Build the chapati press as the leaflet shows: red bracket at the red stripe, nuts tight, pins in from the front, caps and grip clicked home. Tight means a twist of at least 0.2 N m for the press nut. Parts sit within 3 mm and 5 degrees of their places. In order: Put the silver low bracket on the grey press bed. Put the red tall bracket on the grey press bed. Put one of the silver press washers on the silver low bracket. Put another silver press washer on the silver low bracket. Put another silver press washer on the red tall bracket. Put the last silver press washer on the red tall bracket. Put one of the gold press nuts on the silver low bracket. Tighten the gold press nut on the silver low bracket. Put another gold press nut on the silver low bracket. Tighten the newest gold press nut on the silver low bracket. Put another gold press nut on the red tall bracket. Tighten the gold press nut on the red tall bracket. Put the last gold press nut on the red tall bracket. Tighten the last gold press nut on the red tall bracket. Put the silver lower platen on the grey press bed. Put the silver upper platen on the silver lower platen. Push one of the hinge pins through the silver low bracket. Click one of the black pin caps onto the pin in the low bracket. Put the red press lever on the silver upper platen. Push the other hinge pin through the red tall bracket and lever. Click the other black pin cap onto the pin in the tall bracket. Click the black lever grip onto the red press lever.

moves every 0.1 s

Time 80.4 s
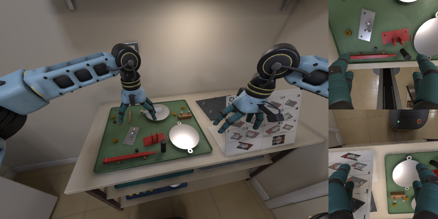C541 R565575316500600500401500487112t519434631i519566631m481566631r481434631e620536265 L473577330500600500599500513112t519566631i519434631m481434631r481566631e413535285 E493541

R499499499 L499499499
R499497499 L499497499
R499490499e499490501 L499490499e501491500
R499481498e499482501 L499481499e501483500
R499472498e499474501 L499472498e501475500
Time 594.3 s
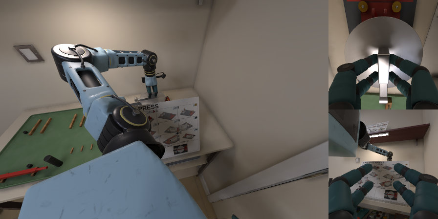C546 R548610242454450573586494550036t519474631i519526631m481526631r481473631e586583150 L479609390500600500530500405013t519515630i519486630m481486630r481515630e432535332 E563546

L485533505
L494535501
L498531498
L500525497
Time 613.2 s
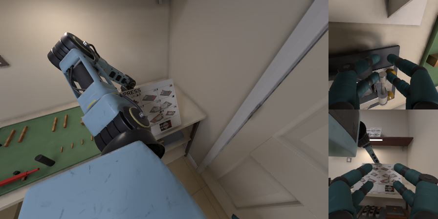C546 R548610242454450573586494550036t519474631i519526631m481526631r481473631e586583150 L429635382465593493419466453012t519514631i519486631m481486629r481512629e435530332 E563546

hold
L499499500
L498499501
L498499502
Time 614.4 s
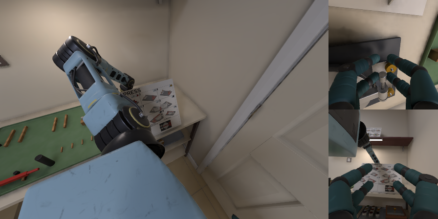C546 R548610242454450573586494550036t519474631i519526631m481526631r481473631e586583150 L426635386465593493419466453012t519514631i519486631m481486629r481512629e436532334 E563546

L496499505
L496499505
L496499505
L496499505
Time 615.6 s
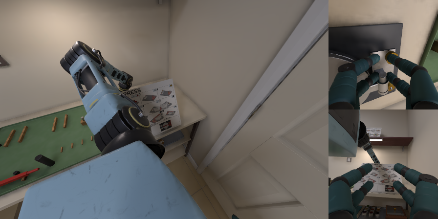C546 R548610242454450573586494550036t519474631i519526631m481526631r481473631e586583150 L423635392465593493419466453012t519514631i519486631m481486629r481512629e437536336 E563546

hold
hold
hold
hold
L500498500
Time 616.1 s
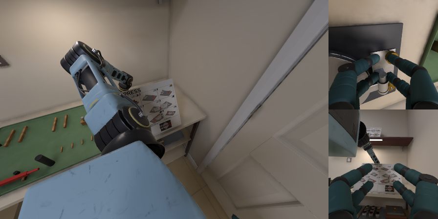C546 R548610242454450573586494550036t519474631i519526631m481526631r481473631e586583150 L423635392465593493419466453012t519514631i519486631m481486629r481512629e437536336 E563546

hold
hold
L500499499
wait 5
L500498499m500509496r500491496
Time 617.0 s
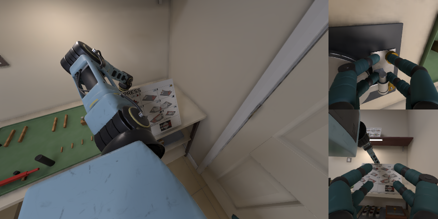C546 R548610242454450573586494550036t519474631i519526631m481526631r481473631e586583150 L423635392465593493419466453012t519514631i519486631m481486629r481512629e437536336 E563546

Lm500501500r500499500
Lt500502500i500498500m500498500r500502500
Lt500505500i500495500m500496500r500504500
Lt500508500i500491500m500493500r500507500
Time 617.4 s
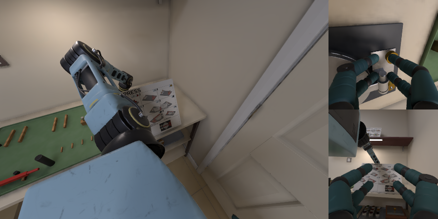C546 R548610242454450573586494550036t519474631i519526631m481526631r481473631e586583150 L423635392465593493419466453017t519517631i519484631m481483629r481516629e437536336 E563546

Lt500507500m500491501r500509501
Lm500495502r500506502
hold
hold
hold
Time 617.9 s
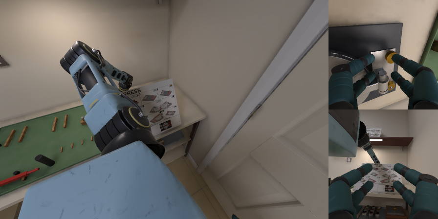C546 R548610242454450573586494550036t519474631i519526631m481526631r481473631e586583150 L423635392465593493419466453029t519523631i519477631m481478631r481523631e437536336 E563546

L500485499t500501500i500498500m500498501r500502500
L500470499m500497501
L499454499t500501500
L499449498m500499500
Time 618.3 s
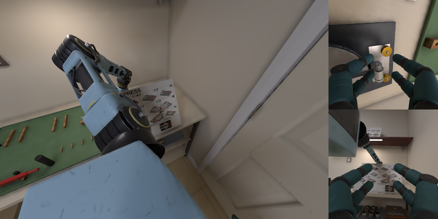C546 R548610242454449573586494550036t519474631i519526631m481526631r481473631e586583150 L423625392465593493419466453032t519524631i519476631m481476631r481524631e436531333 E563546

L499461498
hold
hold
hold
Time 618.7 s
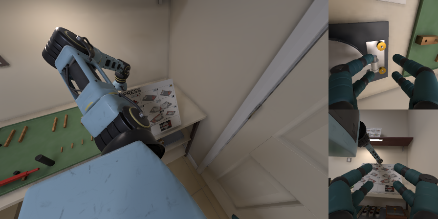C546 R548610242454449573586494550036t519474631i519526631m481526631r481473631e586583150 L423618392465593493419466453032t519524631i519476631m481476631r481524631e435527331 E563546

hold
hold
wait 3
L500499498
hold
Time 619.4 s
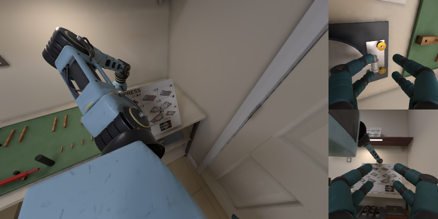C546 R548610242454450573586494550036t519474631i519526631m481526631r481473631e586583150 L423618392465593493419466453032t519524631i519476631m481476631r481524631e435527330 E563546

hold
hold
hold
B498501501
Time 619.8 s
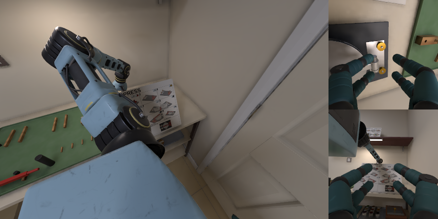C546 R548610242454450573586494550036t519474631i519526631m481526631r481473631e586583150 L423618392465593493419466453032t519524631i519476631m481476631r481524631e435526330 E563546

B490506506
B479512512
B468518519
B459523525
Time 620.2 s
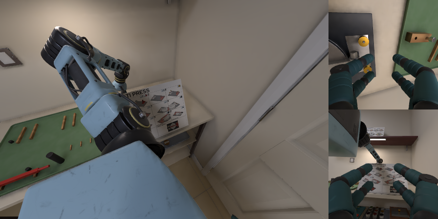C546 R547610242454449573586495550036t519474631i519526631m481526631r481473631e587583149 L422617391464593493419465453032t519524631i519476631m481476631r481524631e436526331 E563546

B451528530
B445531532
B441532534
B440532535
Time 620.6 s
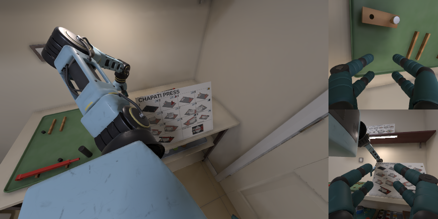C546 R548610242454450573586494550036t519474631i519526631m481526631r481473631e589583148 L422618391465593493419466453032t519524631i519476631m481476631r481524631e439526330 E563546

B441532535
B445530533
B451527529
B460523524
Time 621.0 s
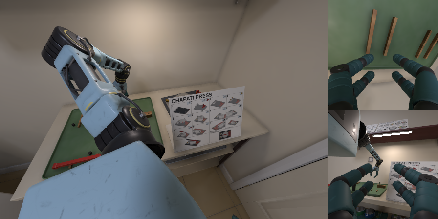C546 R549610242454450573586494550036t519474631i519526631m481526631r481473631e589583149 L423618391465593493418466453032t519524631i519476631m481476631r481524631e439526330 E563546

B469518519
B479512513
hold
hold
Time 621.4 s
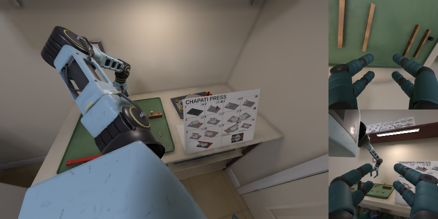C546 R549610242454450573586494550036t519474631i519526631m481526631r481473631e588583150 L424618391465593493418466453032t519524631i519476631m481476631r481525631e436526330 E563546

hold
L502499500
hold
hold
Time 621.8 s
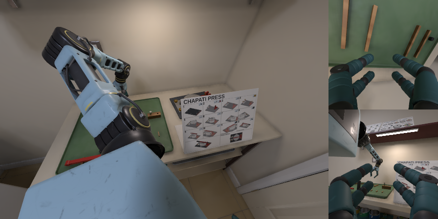C546 R548610242454450573586494550036t519474631i519526631m481526631r481473631e586583150 L423618392465593493419466453032t519524631i519476631m481476631r481525631e435527330 E563546

hold
hold
hold
L504508478491504495500
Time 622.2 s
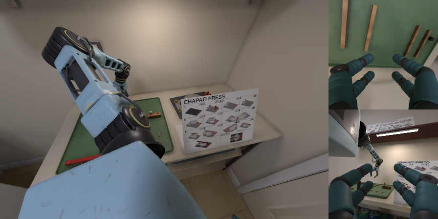C546 R548610242454449573586494550036t519474631i519526631m481526631r481473631e586583150 L423618392465593493418466453032t519524631i519476631m481476631r481525631e435526330 E563546

L508518457482507490500
L511524439475510487500
L511523433472511486500
L508520430470512486500e492507496
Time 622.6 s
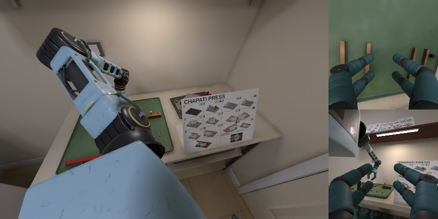C546 R548610242454450573586494550036t519474631i519526631m481526631r481473631e587583150 L426625372475593471410467472032t519524631i519476631m481476631r481525631e433527329 E563546

L505516429468512486500e493509498
L501511428467512487500e495510500
L498506428466512488500e498509503
L493501428464513489500e501509505
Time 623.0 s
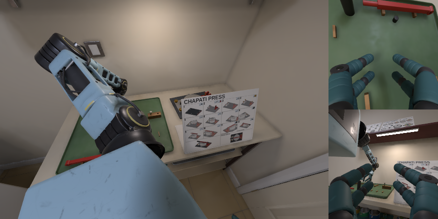C546 R548610242454450573586494550036t519474631i519526631m481526631r481473631e586583150 L427629348482579442403475497032t519524631i519476631m481476631r481525631e431529328 E563546

L488496429463513491500e503510508
L483490432461514492500e505512510
L478485435460514493500
L474481439458515495500
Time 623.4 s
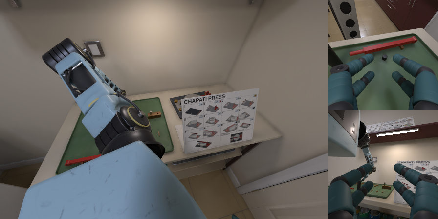C546 R548610242454450573586494550036t519474631i519526631m481526631r481473631e586583150 L421625326476550417403489521032t519524631i519476631m481476631r481525631e432532331 E563546

L472479445460514496500
L479483462471510498500
L488489479484506499500
hold
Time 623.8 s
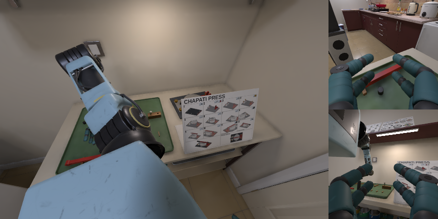C546 R548610242454450573586494550036t519474631i519526631m481526631r481473631e586583150 L415620313468524408406500533032t519524631i519476631m481476631r481525631e435536335 E563546

L499498497498501500500
hold
hold
L502517496
L503533493
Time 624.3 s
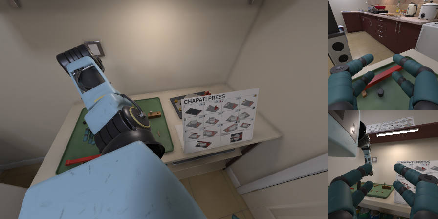C546 R548610242454450573586494550036t519474631i519526631m481526631r481473631e586583150 L415621313468523408406500533032t519524631i519476631m481476631r481525631e435537336 E563546

L503545493499500500500
L502545496500500500500
L501537498
L500527499
